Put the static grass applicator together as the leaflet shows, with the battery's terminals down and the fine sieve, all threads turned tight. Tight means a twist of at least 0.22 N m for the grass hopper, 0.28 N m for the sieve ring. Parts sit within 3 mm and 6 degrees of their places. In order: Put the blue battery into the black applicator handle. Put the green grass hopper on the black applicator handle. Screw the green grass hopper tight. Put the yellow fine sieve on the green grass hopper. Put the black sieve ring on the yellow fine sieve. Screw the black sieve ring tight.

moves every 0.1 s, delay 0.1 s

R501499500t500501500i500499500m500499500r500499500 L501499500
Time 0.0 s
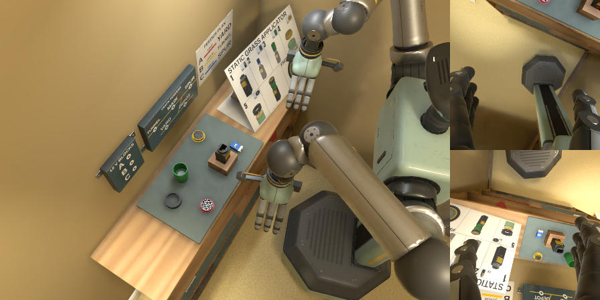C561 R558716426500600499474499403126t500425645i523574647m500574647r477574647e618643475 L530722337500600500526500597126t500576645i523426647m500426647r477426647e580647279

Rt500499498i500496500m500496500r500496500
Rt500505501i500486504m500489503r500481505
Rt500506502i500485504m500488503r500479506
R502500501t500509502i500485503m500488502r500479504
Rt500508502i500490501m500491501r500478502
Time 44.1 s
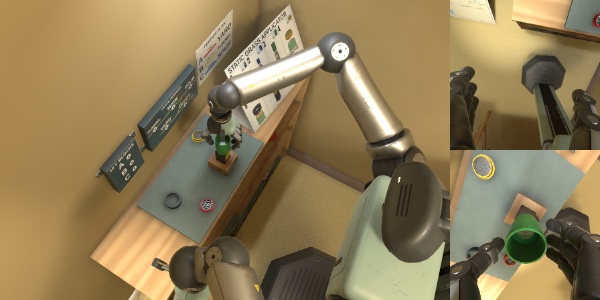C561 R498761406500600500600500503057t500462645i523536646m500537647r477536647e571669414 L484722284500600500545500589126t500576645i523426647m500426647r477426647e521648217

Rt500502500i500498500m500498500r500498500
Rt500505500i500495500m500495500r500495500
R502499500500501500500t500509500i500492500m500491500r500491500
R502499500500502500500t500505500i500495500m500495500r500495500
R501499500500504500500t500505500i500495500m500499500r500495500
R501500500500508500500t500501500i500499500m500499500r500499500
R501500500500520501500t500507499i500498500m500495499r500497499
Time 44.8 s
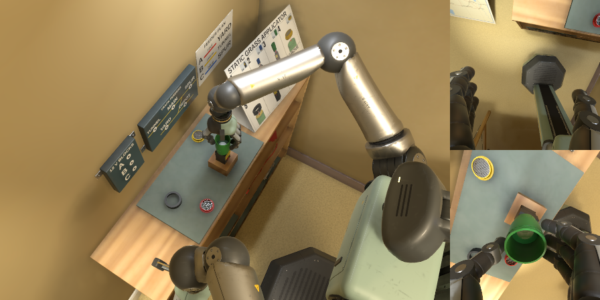C561 R498761406501600500600499498048t500467645i523529646m500533647r477529647e571670414 L484722284500600500545500589126t500576645i523426647m500426647r477426647e521648217

R501500500500532501500t500512497i500495499m500491498r500494498
R502499500500540500500t500517495i500493498m500488497r500492498
R502499501500545500500
R502499501500548501500t500516496i500494499m500485498r500495500e498507504
R502499500500549501500m500485497r500495499e499500500
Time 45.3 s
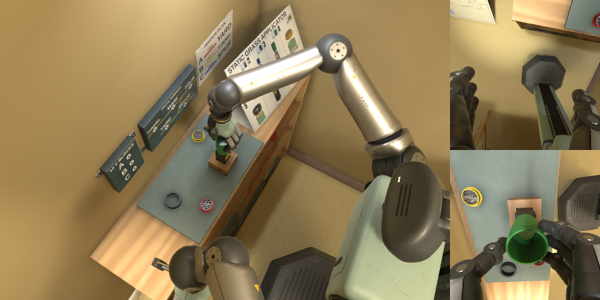C561 R498762406500600500576500435046t500470644i523526646m500534647r477524645e571674418 L484722284501600500545500589126t500576645i523426647m500426647r477426647e521648217

R502499499500549500500
R502499499500548500500e498499498
R501499500500549500500
R502499500501549500500e499499498
R502499500501548501500e499498498
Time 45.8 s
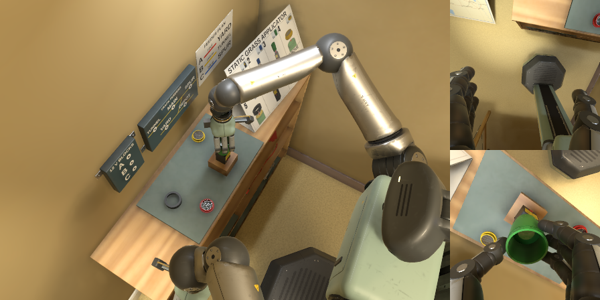C561 R499762406500600499493499400046t500470645i523526646m500534647r477523645e571674417 L484722284500600500545500589126t500576645i523426647m500426647r477426647e520648217

R502499499500548501500
R502499499500549501500e499501500
R502499500500549500500e498499498
R502499499500549500500e498498497
R501499499500549500500e498500498
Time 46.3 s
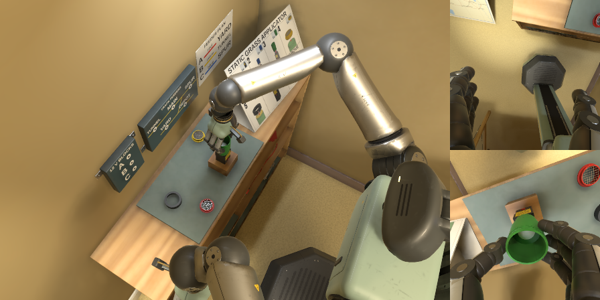C561 R499762406500600500417500445046t500470645i523526646m500533647r477523645e571674418 L484722284500600500545500589126t500576645i523426647m500426647r477426647e520647217

R501499499501548500500e497502499
R501499499501547501500e498499498
R501499499500541501500
R501499499500531500500
R501499499500518500500
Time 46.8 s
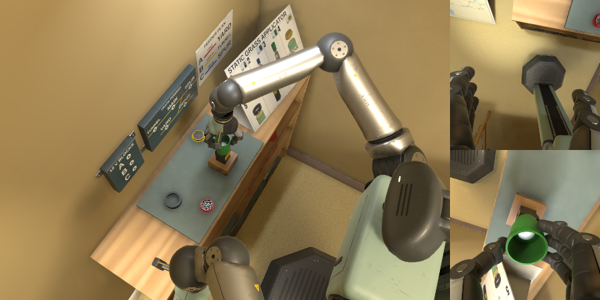C561 R499762406500600500402500518046t500470645i523524646m500533647r477525646e571674418 L484722284500600500545500589126t500576645i523426647m500426647r477426647e520647217

Ri500499499r500493498
hold
hold
R501499500500500500500t500508498i500499500m500492499r500496499
R501499500500498500500t500499500i500499500m500499500r500500501
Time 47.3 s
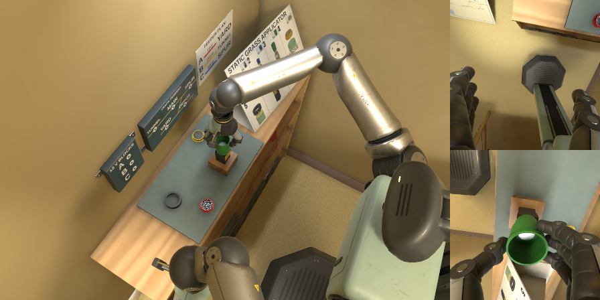C561 R499762406500600500405500532046t500470645i523523645m500533647r477525646e571675418 L484722284500600500545500589126t500576645i523426647m500426647r477426647e520647217

R501499500500497500500i500500501m500501500r500501500
R501499500500497500500i500501500r500501500
R501499500500497500500t500499500m500501500r500501500e498497497
R502498500500496500500i500502500m500501500r500502500
R501492500500494500500t500495500i500506500m500505500r500506500
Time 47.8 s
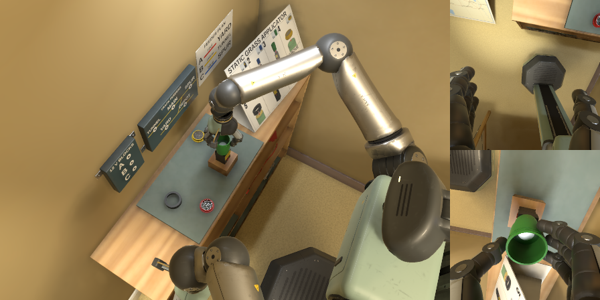C561 R499762406500600500403500524050t500467645i523525646m500535647r477527646e571673418 L484722284500600500545500589126t500576645i523426647m500426647r477426647e520647217

R499485502501491501500t500491500i500515500m500508500r500511500
R495479507502482503500t500492500i500513501r500511500
R491479513502472504500m500504500
R486488519504466504500m500500499e499491492
R482499523505464504500t500499500m500498500e495496492
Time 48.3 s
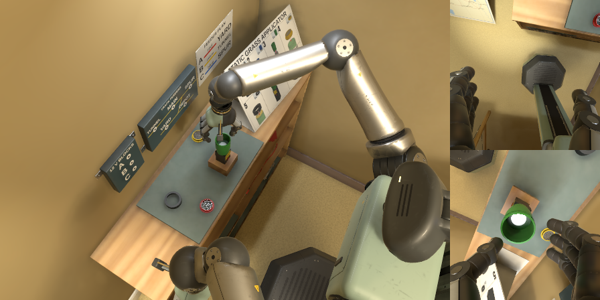C561 R495753411494600503401495484065t500460645i523538647m500542647r477538646e573668415 L484722284500600500545500589126t500576645i523426647m500426647r477426647e520647217

R479509526506463504500e492507499
R479517526506464504500m500498500e490520507
R480524526506466503500m500498500e489525509
R481529526507467503500e488529510
R482533524507471503500e488532510
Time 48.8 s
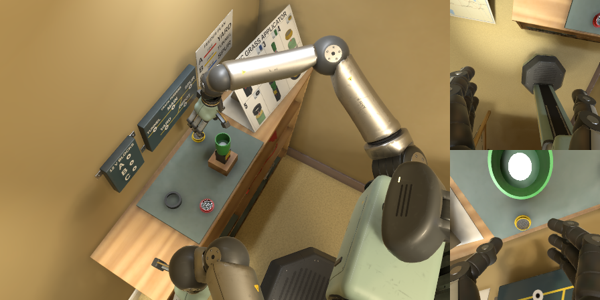C561 R484762425486599507429494430062t500460645i523539647m500540647r477539646e569675417 L484722284500600500545500589126t500576645i523426647m500426647r477426647e521648217

R483539522507474503500e488536510
R486542517505482502500e487535506
R490542513503490501500
R495532507
R499520502501499501500
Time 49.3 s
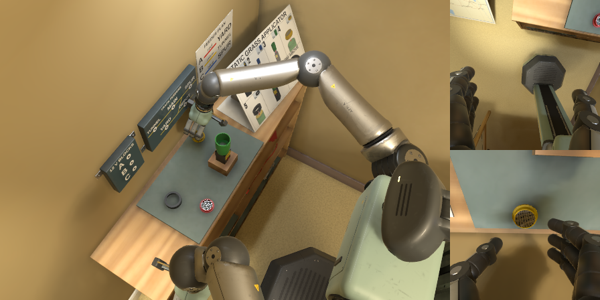C561 R476785435480598509457500410062t500460645i523539647m500539647r477539646e562694421 L484722284500600500545500589126t500576645i523426647m500426647r477426647e521648217

R501509500
hold
hold
hold
R501507498t500501500i500499500m500498500r500499501
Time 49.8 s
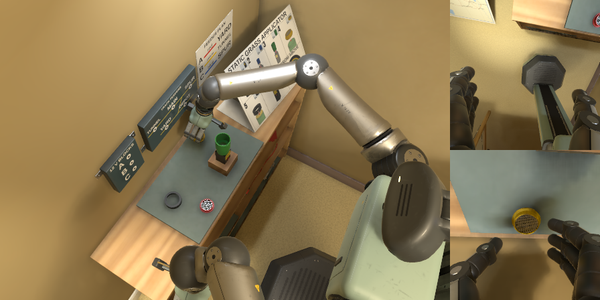C561 R476788435479597510457500410062t500460645i523539647m500539647r477539646e562695421 L484722284500600500545500589126t500576645i523426647m500426647r477426647e521648217

R501514498t500503500i500498500
R501518498t500501500i500499500m500499500r500499500
R501517499t500503500i500498500m500499500r500498500
R502514499t500500499i500499500r500499500
R501509500t500500499i500500499
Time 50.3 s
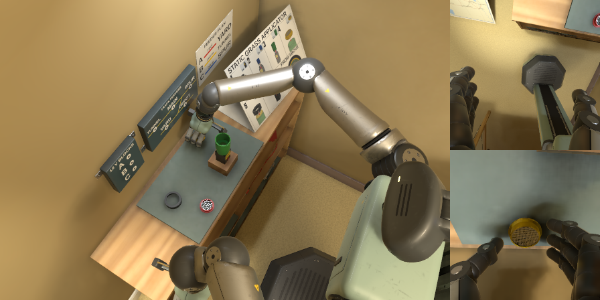C561 R476796435480597510457500410059t500461645i523537647m500538647r477538647e561700421 L484722284500600500545500589126t500576645i523426647m500426647r477426647e521648217

Rt500499500i500501500
R501500500i500501500
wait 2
Rt500504500i500497500m500496500r500496500
Rt500507500i500493500m500493500r500493500
Rt500510500i500490500m500490500r500490500
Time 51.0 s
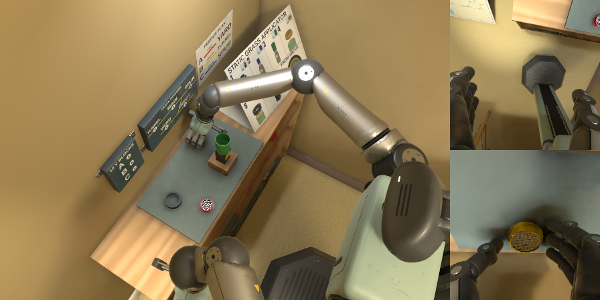C561 R476798435479597510457500410057t500462645i523537647m500536647r477536647e561701422 L484722284500600500545500589126t500576645i523426647m500426647r477426647e521648217

Rt500502500i500499500m500499500r500499500
Rt500507499i500497499m500496499r500496499
Rt500502500i500498500m500498500r500497500
Rt500505500i500495500m500495500r500495500
Rm500496500
Rt500502500i500499500m500499500r500499500
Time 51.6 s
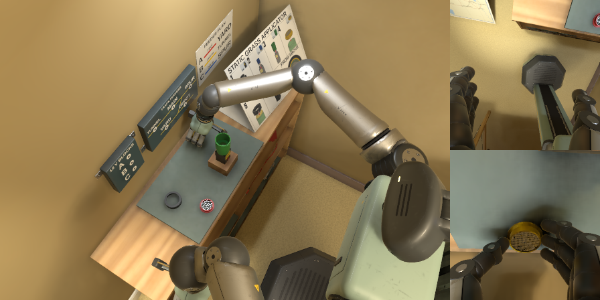C561 R476798435479597510457500410042t500470645i523529646m500529647r477528647e561701422 L484722284500600500545500589126t500576645i523426647m500426647r477426647e521648217

Rt500508498i500498499m500496499r500497499
Rt500514496i500495499m500493498r500494498
Rt500515496i500494499m500491498r500493498
R501495499t500514496i500493499m500488497r500493499
R501486499500500499500t500511497i500495499m500485497r500496500
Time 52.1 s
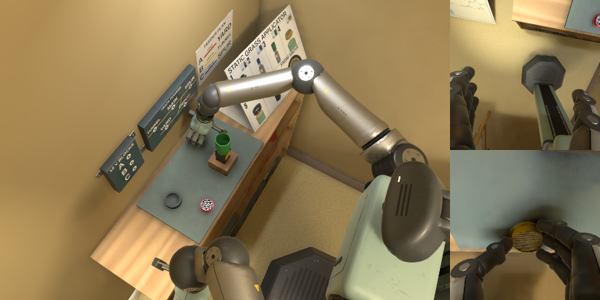C561 R476798435480597510457500410038t500475644i523524646m500531647r477521645e561701422 L484722284500600500545500589126t500576645i523426647m500426647r477426647e521647217

R501472498t500508498i500497499m500489498r500498500
R501457496499500499500t500506499i500499500m500490498r500501500
R504447492499500498500t500504499i500500501m500491498r500502500
R507444487499500497500t500502500i500501501m500492499r500503501
R512446482498500496500t500501500i500503501m500493499r500503501
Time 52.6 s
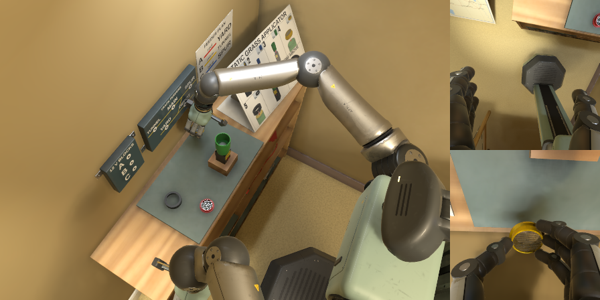C561 R477774432482598508457500410039t500474644i523523646m500531647r477521645e563689419 L484722284500600500545500589126t500576645i523426647m500426647r477426647e521647217

R517448478498500496500t500501500i500502500
R522454473498500496500t500501500m500494499r500502500e511467491
R528459469498500496500i500501500m500495499e515464491
R534468466498500495500e519467492
R538479465498500495500m500494499e520475496
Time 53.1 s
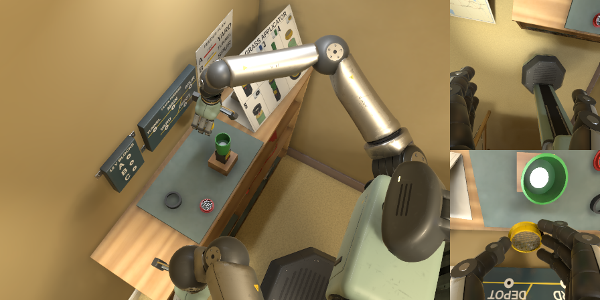C561 R488752418488599505458500409040t500472645i523525646m500529647r477523646e569674417 L484722284501600500545500589126t500576645i523426647m500426647r477426647e520647217

R532492471498500496500t500503499m500493499e516483498
R521505482498500497500t500504499i500499500r500499500e508492499
R511510491
R504506497
Rm500495499
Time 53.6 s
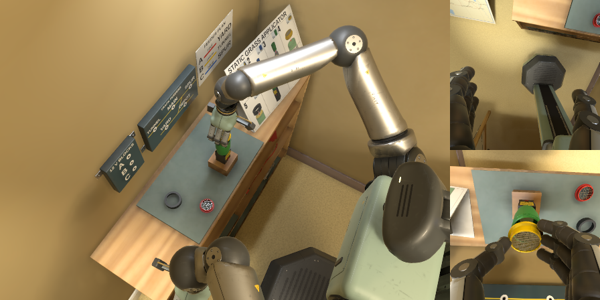C561 R499751407493600503457500409039t500472645i523525646m500529647r477523646e577667416 L484722284501600500545500589126t500576645i523426647m500426647r477426647e520648217

hold
R502499499t500504499
Rt500503499i500501500r500501500
R501500500501500501500
R502502498505500506500
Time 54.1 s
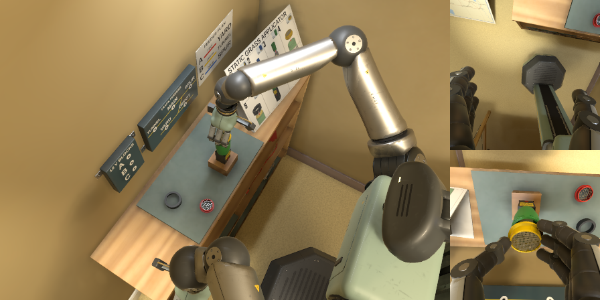C561 R499751407493600503458500409039t500472645i523525646m500529647r477523646e577667416 L484722284500600500545500589126t500576645i523426647m500426647r477426647e521648217

R503504496508500512500t500504499m500494499
R503504497506500509500t500506499i500499500r500499500
R502504498502500504500i500498500m500493499r500498500
R501505499t500507499
R500505500t500505499m500494499r500499500
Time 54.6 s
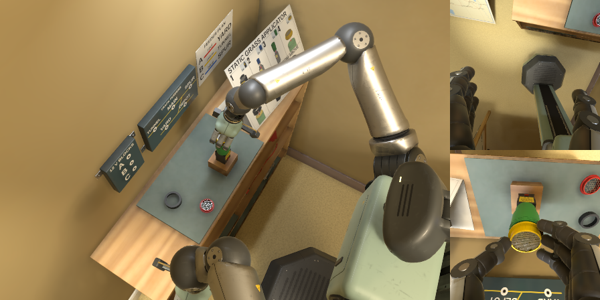C561 R500754406481598512457503410039t500472645i523524646m500529647r477522646e582668420 L484722284500600500545500589126t500576645i523426647m500426647r477426647e520648217

Rt500504499i500500499
Rt500502499i500501500m500495499r500501500
Ri500502500r500502500
hold
Rt500502499i500501500m500497499
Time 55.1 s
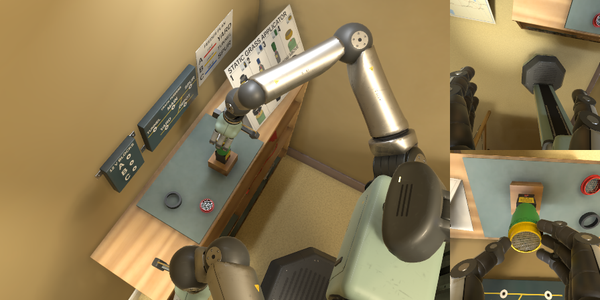C561 R499755406481598511457502410039t500472645i523525646m500529647r477523646e582668420 L484722284500600500545500589126t500576645i523426647m500426647r477426647e520648217

R501500500500499500500t500501500i500499500m500499500r500499500
R502500500500497500500t500500501i500499500m500501500r500499500
R502499500500496500500t500499500i500500499
R501498500500496500500i500501500m500501500r500501500
R499492499500497499500t500499500i500502500m500501500r500502500
R495486498t500497500i500504500m500503500r500504500
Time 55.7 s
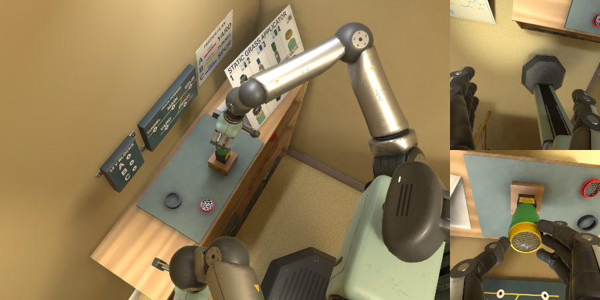C561 R499754406481598510463503407042t500471645i523525646m500530647r477523646e582668420 L484722284500600500545500589126t500576645i523426647m500426647r477426647e520648217

R480486491499499498500t500493500i500508501m500506500r500509501
R466491485498498496500t500490500i500511501m500509500r500512501e463496471
R458504479498497495500t500489500i500512501m500510500r500514501e453502465
R457516476499498496500t500488500i500512500m500510499r500513500
R460524475499498497500
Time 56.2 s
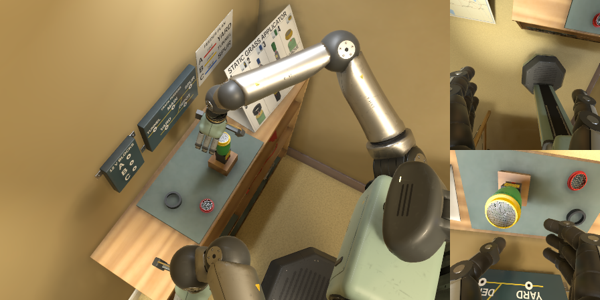C561 R484752399487599507466502406061t500461645i523537647m500540647r477536647e563668406 L484722284500600500545500589126t500576645i523426647m500426647r477426647e520647217

R464528474499498497500t500495500m500503500
R469530473499498497500r500503500
R471532471498498498500
R473534471498498498500
R476536471499497497500
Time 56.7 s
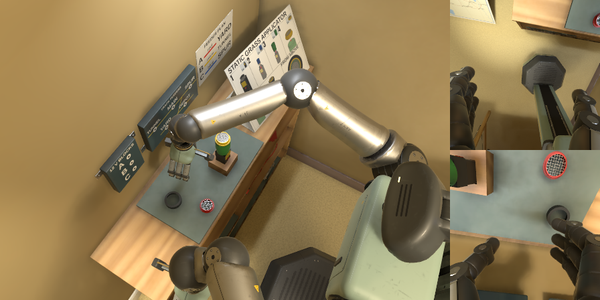C561 R464769384494600503470501405071t500455645i523543647m500544647r477544647e541684387 L484722284500600500545500589126t500576645i523426647m500426647r477426647e521647217

R480535470499497497500
R485533472498498498500
R491526480498499498500
R497517490499499499500
R500508496500499500500
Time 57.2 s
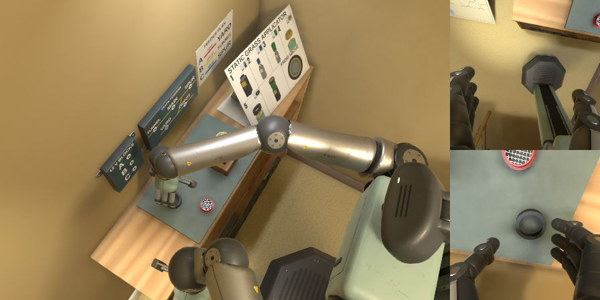C561 R455786370500600500473500404071t500455645i523543647m500544647r477544647e531700369 L484722283500600500545500589126t500576645i523426647m500426647r477426647e521647217

hold
R502499500
hold
hold
hold
R503499501
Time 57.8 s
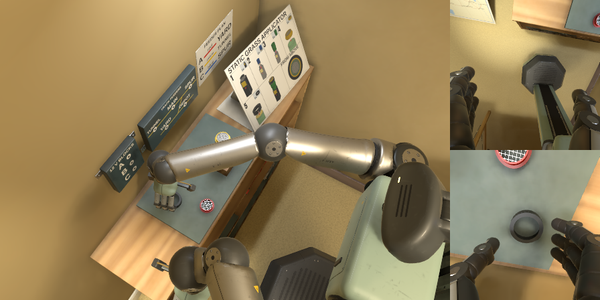C561 R454788370500600500474500403071t500455645i523543647m500544647r477544647e531701369 L484722283501600500545500589126t500576645i523426647m500426647r477426647e520647217

R504500501
hold
hold
hold
R501507499
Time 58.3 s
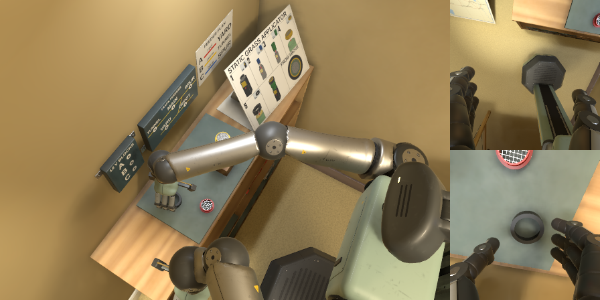C561 R455788370500600500474500403071t500455645i523543647m500544647r477544647e531701369 L484722284501600500545500589126t500576645i523426647m500426647r477426647e520647217

R500516499
R501520499
R502519500500501500500
R502515501
R503510500
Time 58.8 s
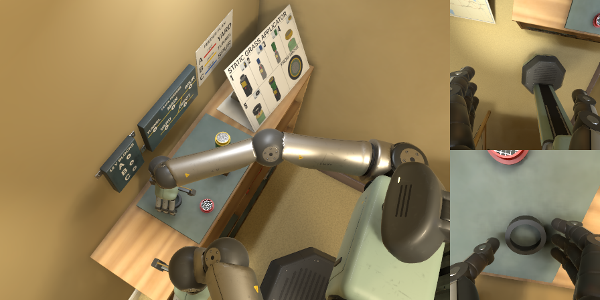C561 R454798370500600500473500404071t500455645i523543647m500544647r477544647e530708368 L484722284501600500545500589126t500576645i523426647m500426647r477426647e520647217

R502504500
hold
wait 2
Rt500503500i500497500m500497500r500497500
Rt500507500i500493500m500494500r500493500
Rt500510500i500490500m500490500r500490500
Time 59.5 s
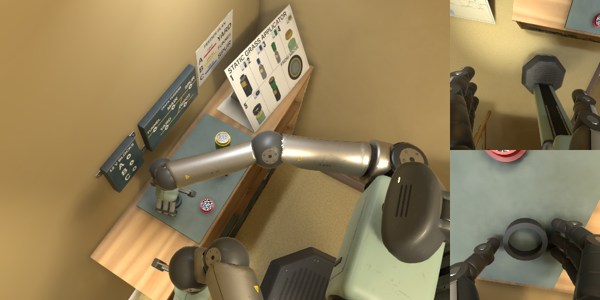C561 R454799369500600500473500404067t500457645i523541647m500542647r477542647e530709368 L484722284500600500545500589126t500576645i523426647m500426647r477426647e520647217

Rt500512500i500488500m500489500r500489500
Rt500502500i500499500m500499500r500499500
Rt500507498i500497499m500497499r500497499
Rt500513497i500495499m500492498r500495499
Rt500518496i500492499m500489498r500492499
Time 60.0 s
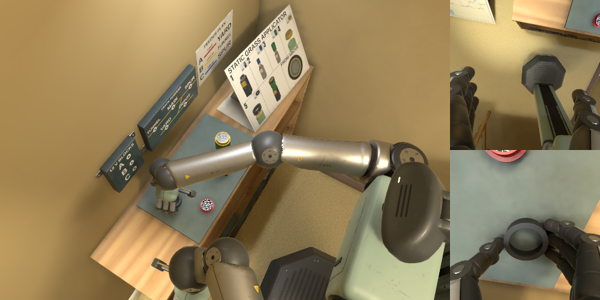C561 R454799369500600500473500404055t500465645i523532646m500538647r477533646e530709368 L484722284501600500545500589126t500576645i523426647m500426647r477426647e520647217

R503495501499498500500t500515496m500488498r500493499
R504488502499494500500t500518496i500491499m500482497r500492499
R508478505500487500500i500490498
R514466510500479500500e507472517
R518459514500474500500i500492498
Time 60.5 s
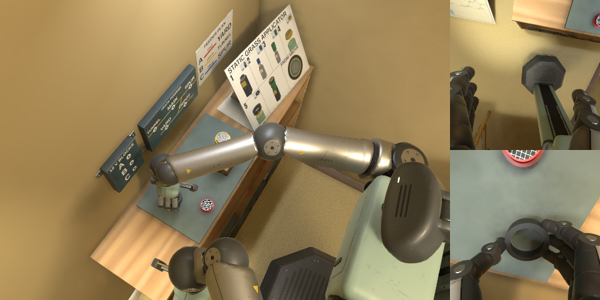C561 R457790371500600500492500400053t500467645i523530646m500537647r477529646e532700373 L484722283501600500545500589126t500576645i523426647m500426647r477426647e521647217

R522457518500471500500
R525459520500470499500e518465525
R526460521500470499500e520469524
R526462521499470499500
R528463523499470499500
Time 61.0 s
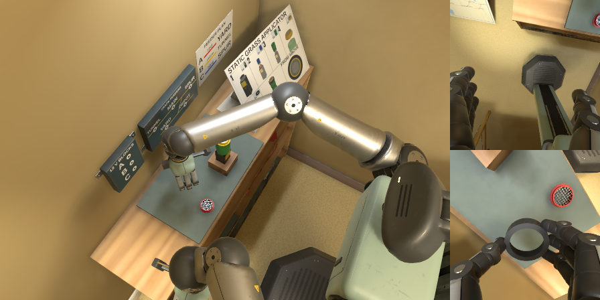C561 R469768382499600500548500412053t500467645i523530646m500537647r477529646e545679389 L484722284501600500545500589126t500576645i523426647m500426647r477426647e521647217

R529465524500469499500e525473518
R529467524500468499500e525476516
R529469524500468499500e526476514
R530471525500467499500e526480515
R530475525500466499500e526483513
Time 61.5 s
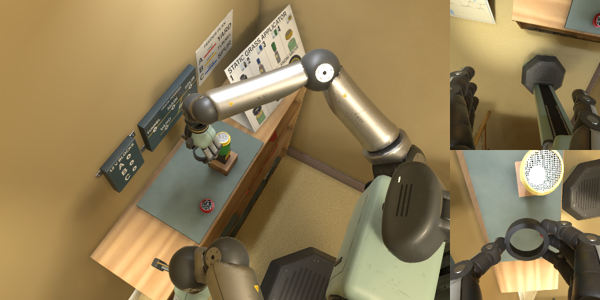C561 R485750395500600500590500456053t500467645i523530646m500537647r477529646e561664399 L484722284501600500545500589126t500576645i523426647m500426647r477426647e520647217

R529479525500464499500e526484511
R528487523500464499500e523491514
R525499520500464499500e519497516
R519509515500470499500e512505516
R510513508500480500500e503509512
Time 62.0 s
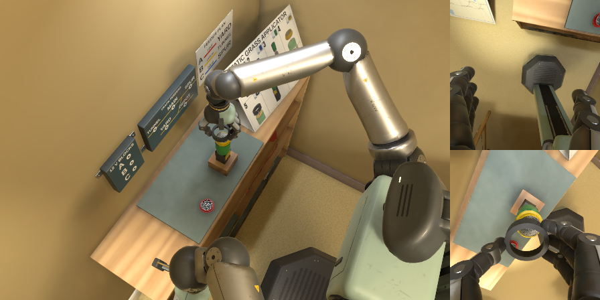C561 R498745405500600500599500515053t500467645i523530646m500537647r477529646e572659406 L484722284500600500545500589126t500576645i523426647m500426647r477426647e520647217

R504511502500490500500
R501505499
hold
R501499499500500500500
hold
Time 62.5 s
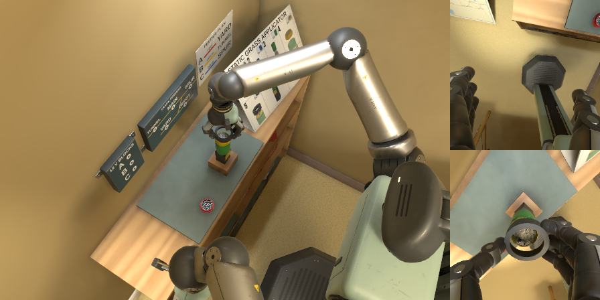C561 R499749407500600500596500528053t500467645i523530646m500537647r477529646e574661409 L484722284500600500545500589126t500576645i523426647m500426647r477426647e521648217

hold
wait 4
R499503498499500500500
R497507496498498499500
R498509497498490499500
R500509499499480499500e493508503
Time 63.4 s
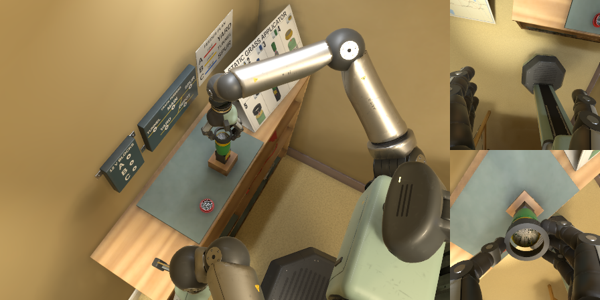C561 R498751406501600498595499531053t500467645i523530646m500537647r477529646e572663409 L484722284500600500545500589126t500576645i523426647m500426647r477426647e521648217

R502507499500466500500e495506502
R503504499500454500500e496504500
R503501499500449500500e496503499
R502501499500449500500e497501498
R502502499500448500500
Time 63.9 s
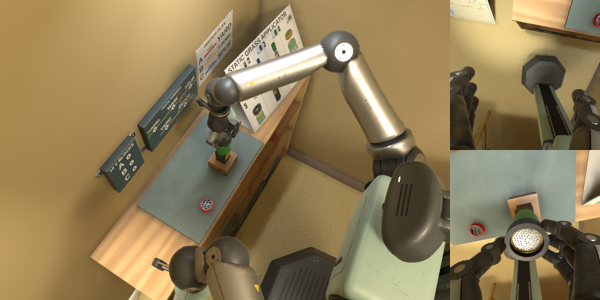C561 R498754405502600499548499588053t500467645i523530646m500537647r477529646e571664410 L484722284500600500545500589126t500576645i523426647m500426647r477426647e521648217

R502502499500450500500e498500498
R502501500500461500500
R502501500500472500500
R502500500500485500500
hold
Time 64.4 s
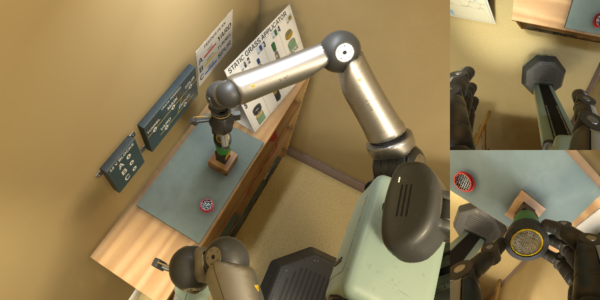C561 R499756405502600501477499597053t500467645i523530646m500537647r477529646e571663409 L484722284500600500545500589126t500576645i523426647m500426647r477426647e521648217

hold
hold
R501501500
R501503500500502500500
R501502500500512500500
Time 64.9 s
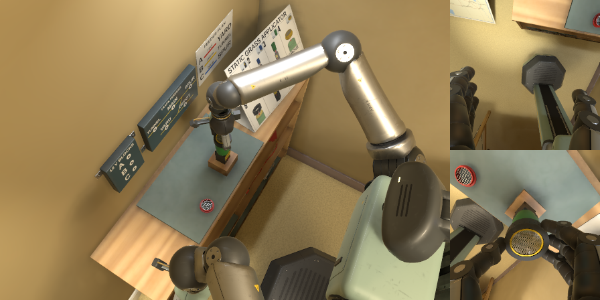C561 R499757405502600501476499597053t500467645i523529646m500537647r477529646e571664409 L484722284500600500545500589126t500576645i523426647m500426647r477426647e521648217

R500500500500524500500
R500500500500537500500
R500500500500547501500
R500500500501551501500
R500501500500553500500
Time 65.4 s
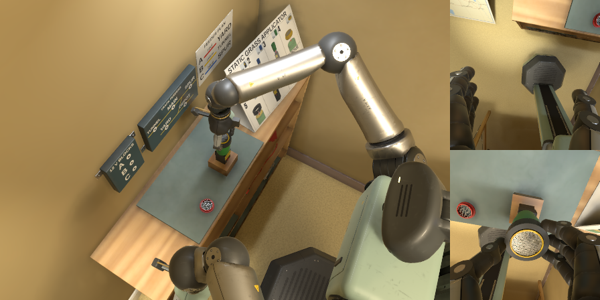C561 R498757405502600500537500593053t500467645i523529646m500537647r477529646e570667412 L484722284500600500545500589126t500576645i523426647m500426647r477426647e521648217

R499500500500553500500e496507503
R500500501500552500500e498503502
R500500501501552501500e500504503
R501501502501552501500e501502502
R501500502500553500500
